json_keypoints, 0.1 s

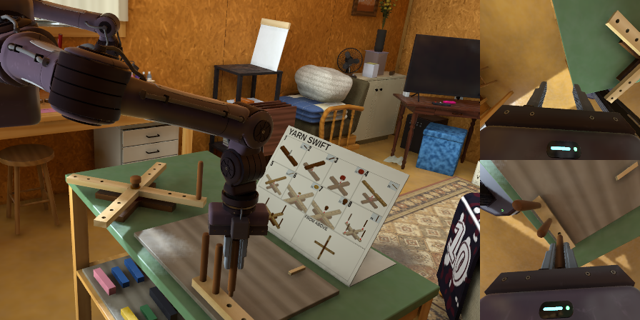R 389 -516 137, 0 -1 -100, 89 -45 0, 15. L 448 386 206, 0 0 -100, -30 -95 0, 52. Base. Camera -63 -1128 647, 55 76 -36, 83 -56 9
{"right": {"points": [388.7, -515.3, 256.8, 373.1, -508.0, 136.7, 404.2, -523.8, 136.8]}, "left": {"points": [448.1, 385.6, 326.0, 437.1, 351.2, 206.0, 458.8, 420.0, 206.0]}, "base": [0.0, 0.0, 0.000]}

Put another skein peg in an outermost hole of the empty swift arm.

{"right": {"points": [401.5, -500.1, 294.0, 392.4, -496.4, 174.0, 410.5, -504.9, 174.1]}, "left": {"points": [447.9, 386.0, 325.9, 437.0, 351.6, 206.0, 458.7, 420.4, 205.9]}}
